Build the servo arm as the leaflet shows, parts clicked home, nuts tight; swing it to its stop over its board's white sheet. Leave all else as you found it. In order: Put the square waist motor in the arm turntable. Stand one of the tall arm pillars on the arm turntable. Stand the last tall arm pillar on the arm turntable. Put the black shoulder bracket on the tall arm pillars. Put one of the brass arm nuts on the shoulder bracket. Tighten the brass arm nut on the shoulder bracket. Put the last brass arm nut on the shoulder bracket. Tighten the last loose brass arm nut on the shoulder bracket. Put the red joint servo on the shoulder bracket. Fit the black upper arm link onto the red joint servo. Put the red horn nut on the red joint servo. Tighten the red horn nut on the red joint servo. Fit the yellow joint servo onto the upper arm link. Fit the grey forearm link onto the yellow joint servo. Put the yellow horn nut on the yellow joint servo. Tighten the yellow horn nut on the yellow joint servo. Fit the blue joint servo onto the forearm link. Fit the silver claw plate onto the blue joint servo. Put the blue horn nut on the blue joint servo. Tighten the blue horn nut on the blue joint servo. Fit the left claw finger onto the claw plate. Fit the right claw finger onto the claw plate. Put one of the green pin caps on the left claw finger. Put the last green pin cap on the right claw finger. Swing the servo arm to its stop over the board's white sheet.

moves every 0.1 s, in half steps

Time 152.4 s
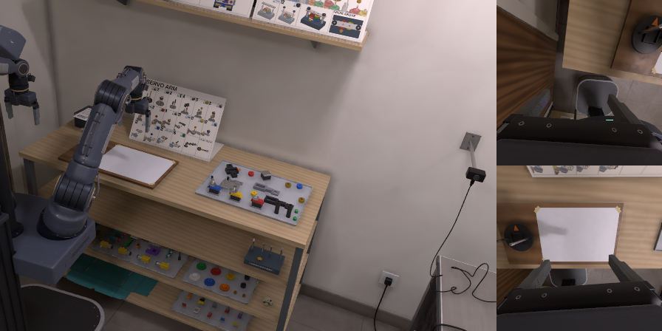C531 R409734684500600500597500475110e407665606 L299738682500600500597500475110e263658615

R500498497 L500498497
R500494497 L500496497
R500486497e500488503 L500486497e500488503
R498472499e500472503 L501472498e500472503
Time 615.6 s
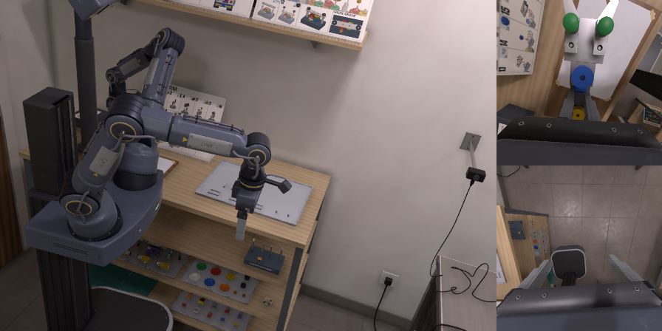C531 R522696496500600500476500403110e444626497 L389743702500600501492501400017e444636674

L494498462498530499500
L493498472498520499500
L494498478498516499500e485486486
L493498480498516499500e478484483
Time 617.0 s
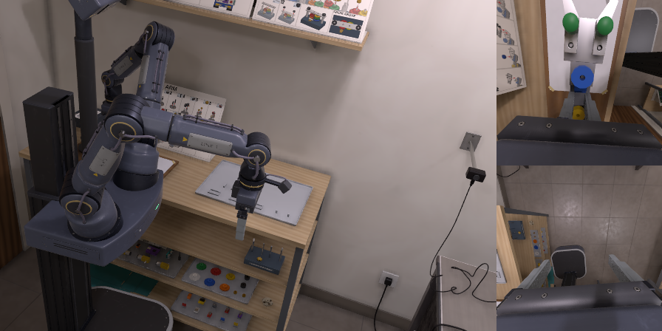C531 R522696496500600500476500403110e444626497 L387743694500600500465501406017e435629666

hold
L498498496
hold
hold
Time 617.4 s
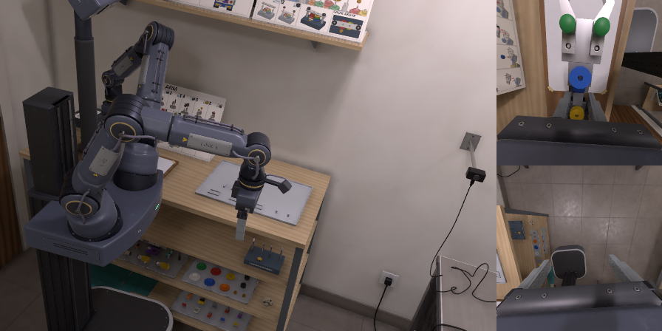C531 R522696496500600500476500403110e444626497 L387743693500600500465500406031e435629666

L497498500500498500500
L497496500
L497482500
L498464499
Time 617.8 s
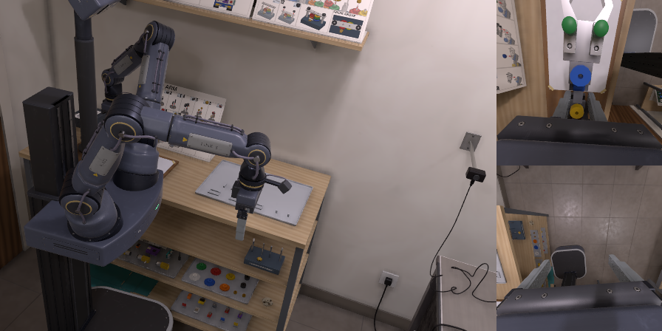C531 R522696496500600500476500403110e444626497 L387742693500600500465500406031e436629665

L498446499
L498430499500500500529
L494420501500492500500
L490412503500484500540
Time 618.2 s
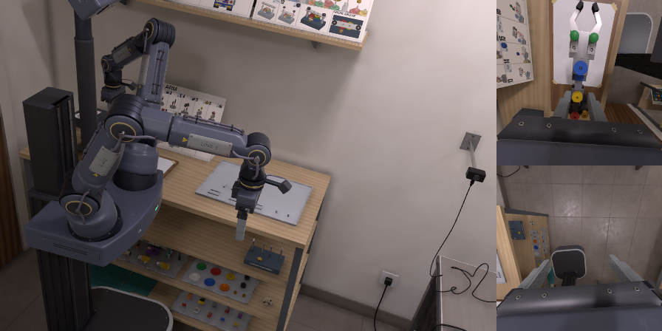C531 R522696496500600500476500403110e444626497 L387725694500600500469500405032e437623655

L484408505498476499540
L478412506500470497540
L473418509500468500538
L470428510500468500500
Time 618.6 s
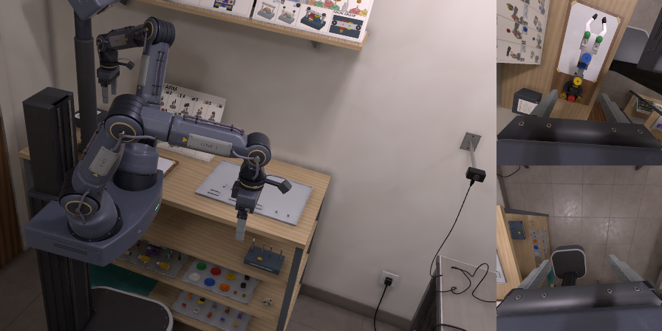C531 R522696496500600500476500403110e444626497 L383708695500600500488500401081e438620648

L474448508498474499500
L480470507498480499500
L488486503
hold
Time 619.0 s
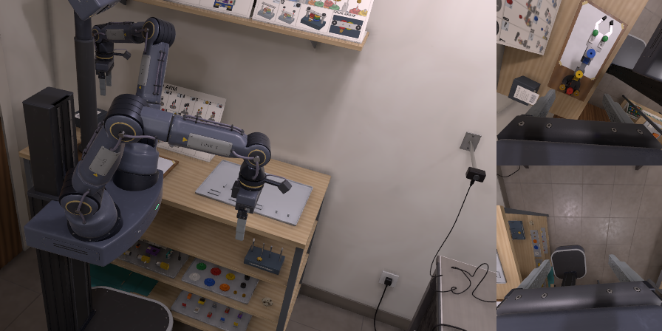C531 R522696496500600500476500403110e444626497 L379700696500600500503500400090e437621650

hold
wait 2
L497500500
L496500502
hold
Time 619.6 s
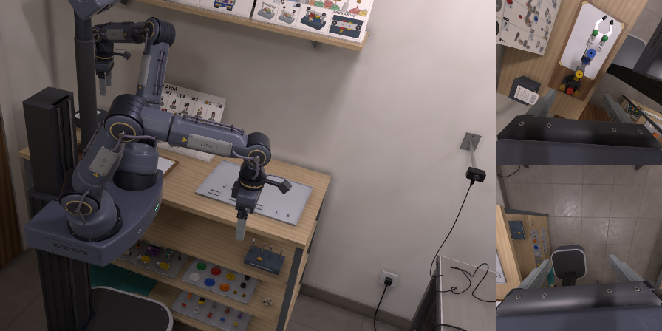C531 R522696496500600500476500403110e444626497 L379700697500600500502500400090e437621650

hold
L498500499
hold
hold
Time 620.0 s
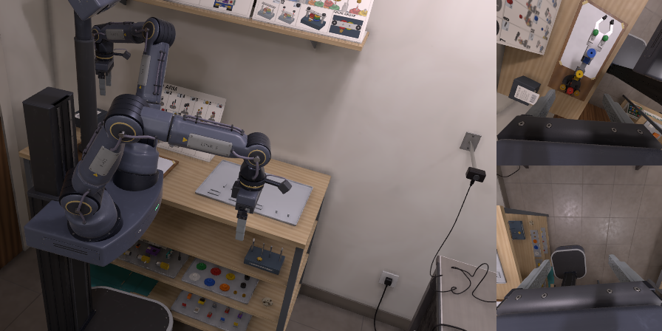C531 R522696496500600500476500403110e444626497 L379700697500600500502500400090e437621650

hold
L498500499
hold
hold
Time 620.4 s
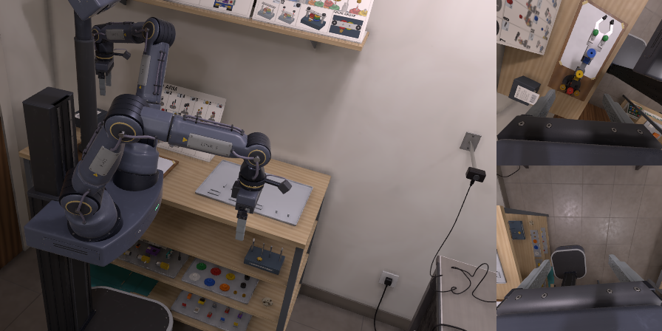C531 R522696496500600500476500403110e444626497 L379700697500600500502500400090e437621650

done
